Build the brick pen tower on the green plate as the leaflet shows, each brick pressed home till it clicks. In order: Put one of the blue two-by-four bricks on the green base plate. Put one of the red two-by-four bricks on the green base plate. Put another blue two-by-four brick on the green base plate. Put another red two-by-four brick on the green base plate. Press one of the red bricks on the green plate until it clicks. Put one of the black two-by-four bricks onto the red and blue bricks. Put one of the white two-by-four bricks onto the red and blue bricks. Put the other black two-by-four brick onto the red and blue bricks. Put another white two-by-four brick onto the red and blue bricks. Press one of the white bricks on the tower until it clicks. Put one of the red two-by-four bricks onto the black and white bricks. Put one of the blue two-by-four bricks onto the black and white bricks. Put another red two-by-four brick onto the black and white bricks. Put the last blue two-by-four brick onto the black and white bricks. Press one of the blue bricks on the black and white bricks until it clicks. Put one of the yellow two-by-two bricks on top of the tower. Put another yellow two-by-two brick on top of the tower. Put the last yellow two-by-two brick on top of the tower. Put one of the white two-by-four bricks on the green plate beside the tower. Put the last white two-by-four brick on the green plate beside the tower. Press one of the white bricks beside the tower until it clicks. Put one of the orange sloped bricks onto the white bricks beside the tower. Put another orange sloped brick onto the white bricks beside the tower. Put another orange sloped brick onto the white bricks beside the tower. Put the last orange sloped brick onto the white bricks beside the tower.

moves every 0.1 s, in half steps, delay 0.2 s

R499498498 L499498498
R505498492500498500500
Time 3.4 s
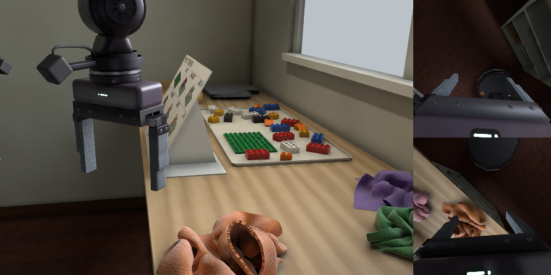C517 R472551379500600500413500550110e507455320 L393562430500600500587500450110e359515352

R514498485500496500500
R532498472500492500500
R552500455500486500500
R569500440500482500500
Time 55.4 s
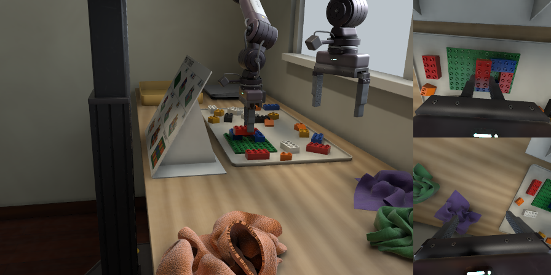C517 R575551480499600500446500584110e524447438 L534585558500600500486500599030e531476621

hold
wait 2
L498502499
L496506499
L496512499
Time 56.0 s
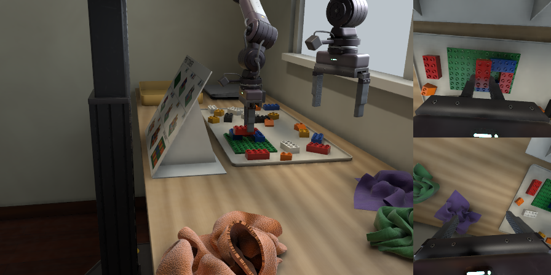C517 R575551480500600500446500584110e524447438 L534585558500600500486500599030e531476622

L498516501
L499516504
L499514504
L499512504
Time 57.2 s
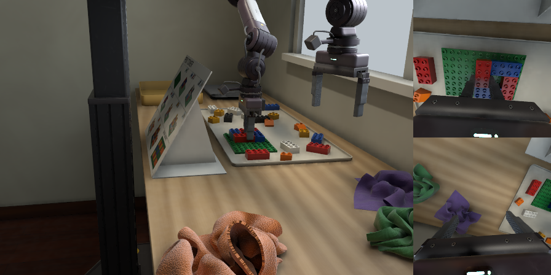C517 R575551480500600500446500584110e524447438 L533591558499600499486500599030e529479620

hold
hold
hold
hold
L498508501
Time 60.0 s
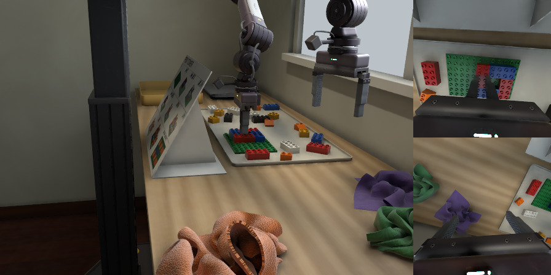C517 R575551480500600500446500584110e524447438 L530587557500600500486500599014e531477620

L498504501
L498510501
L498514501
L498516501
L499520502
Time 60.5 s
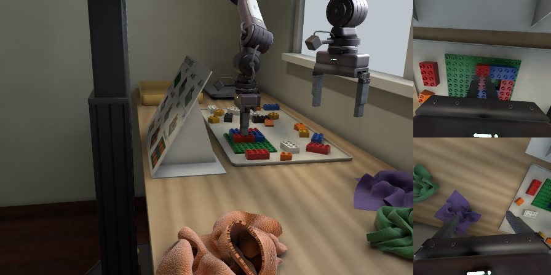C517 R575551480499600500446500584110e524447438 L530588557500600500486500599014e530478620

L499526502
hold
L499528502
hold
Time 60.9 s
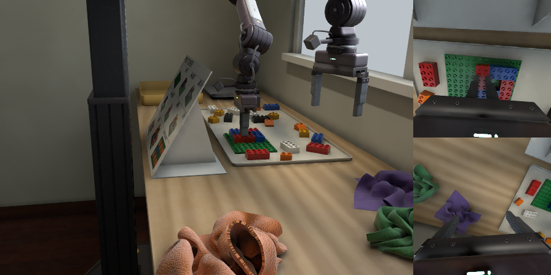C517 R575551480500600500446500584110e525447438 L530588557500600500486500599014e530478620

hold
L499516502
L500502506
L505480520
L510460540501500498531
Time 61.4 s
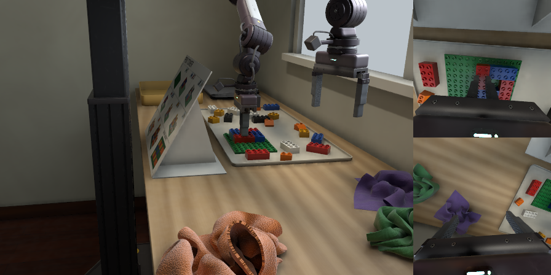C517 R575551480499600500446500584110e525448439 L530588557500600500486500599014e530478620

L517462567
L523478589
L527492597
L531502598
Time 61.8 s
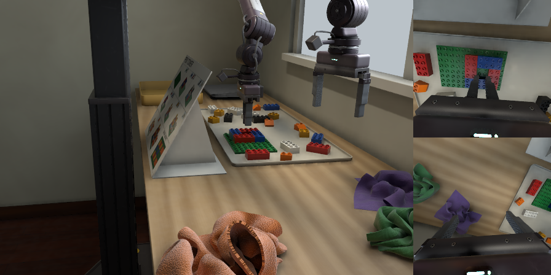C517 R575551480500600500446500584110e524447438 L534582568500600500486500599017e531473629

L531506598500498500500e482470564
L529506597
L531506598
L529508597
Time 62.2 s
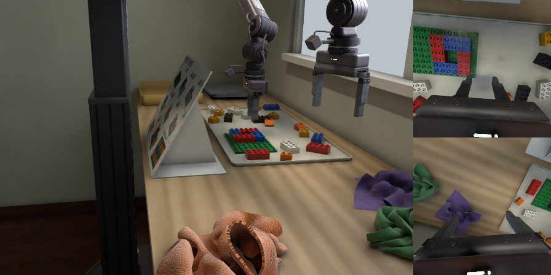C517 R575551480499600500446500584110e524447438 L541582590500600500485500599045e527467645

L530508595
L528508593
L525506582500498500500e469500535
L519504566
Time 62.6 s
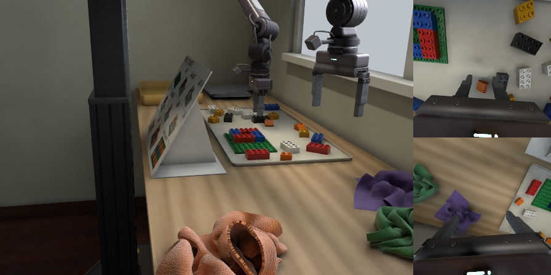C517 R575551480500600500446500584110e524447438 L548584611500600500485500599045e522462657

L510504546
L507500527
L501500511
hold
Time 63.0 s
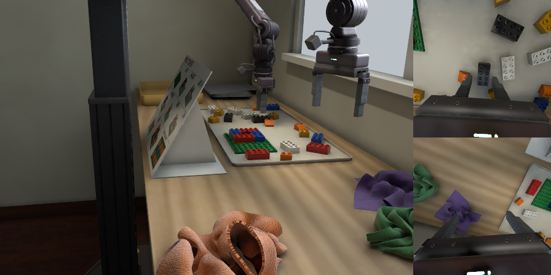C517 R575551480500600500446500584110e524447438 L552585624500600500484500599045e517462663

hold
hold
hold
L498508501
L496518499
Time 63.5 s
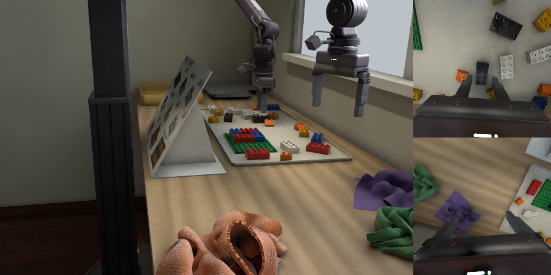C517 R575551480499600500446500584110e524447438 L552585625500600500484500599045e516462663

L496526499
L498530499
L498526501
L498516501
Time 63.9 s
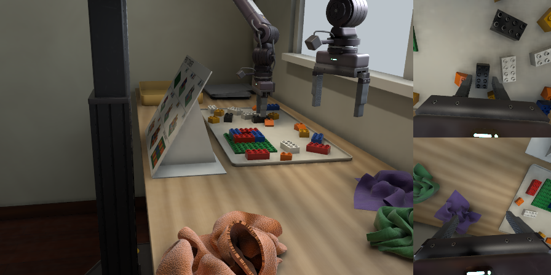C517 R575551480500600500446500584110e524447438 L552590625500600500484500599045e517464662

L498508501
hold
hold
L499498502500500500460
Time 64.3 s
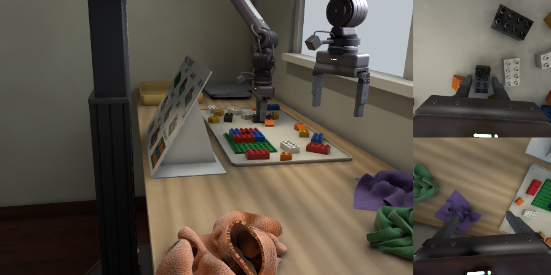C517 R575551480500600500446500584110e524447438 L552593625500600500484500599045e517467660

L499498502500500500460
L498498499498500499460
hold
hold
L498500501500500500461
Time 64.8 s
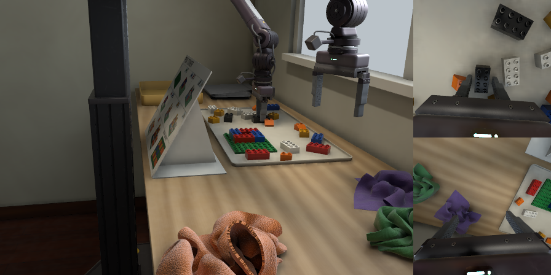C517 R575551480499600500446500584110e524447438 L552593625500600500484500599045e517467660

hold
hold
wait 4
L498488501
L499476498
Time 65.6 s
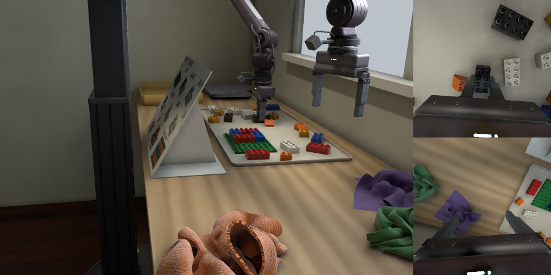C517 R575551480500600500446500584110e524447438 L552593625500600499484501599030e517467660

L495464480
L489456457
L483462433
L480476416
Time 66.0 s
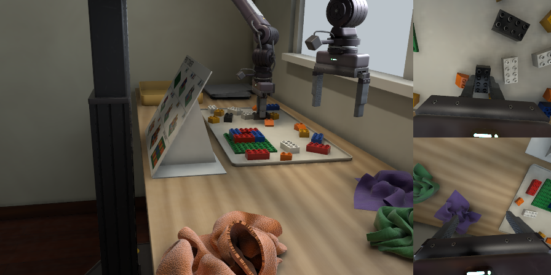C517 R575551480499600500446500584110e524447438 L551589623500600500484500599030e517464661

L478486407e534512453
L479492405
L479498405500502500500
L476500406
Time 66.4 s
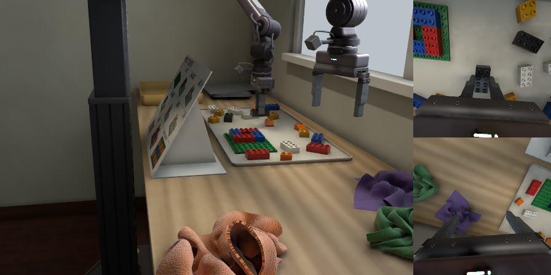C517 R575551480500600500446500584110e524447438 L548582605500600500484500599030e521464656

L478498407
L478500409
L478500409500502500500
L479502413
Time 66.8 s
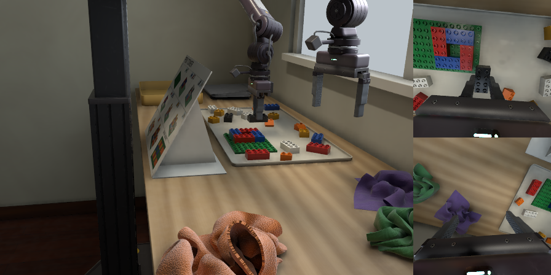C517 R575551480499600500446500584110e524447438 L543582584500600500485500599030e527470643

L484502425
L485502442
L488502461e504506462
L493504479e505500474
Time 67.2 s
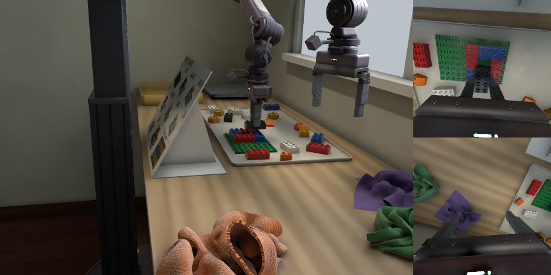C517 R575551480500600500446500584110e524447438 L539583564500600500486500599030e530475628

L498502493e501502488
L498500499
hold
hold
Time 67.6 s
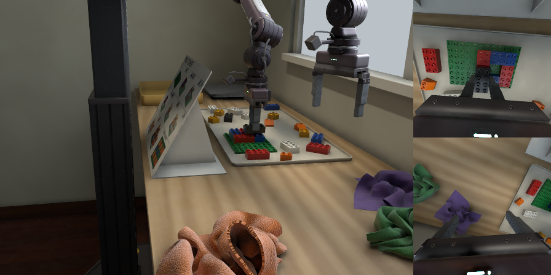C517 R575551480499600500446500584110e524447438 L538584558500600500486500599030e531476622

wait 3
L498502501
L497506503
L497508503
L498506501
